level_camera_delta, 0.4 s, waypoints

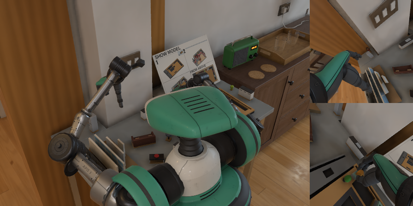R 109 1003 1329, -2 100 0, -88 -2 47, 14, tips 15 31 125, 24 59 126, 6 61 125, -10 43 55, -22 42 51. L -180 746 1045, 0 100 0, 63 0 -77, 96, tips 15 12 123, 24 -105 124, 6 -106 125, -10 -40 66, -21 -39 60. Base. Camera 1070, -1 59 80, 100 1 0

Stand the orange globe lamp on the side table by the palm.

R500500500500500500514t500492500i499512500m500510500r500499504l501498502 L500500500t500500500i500500500m500500500r500500500l500500500 B500500500
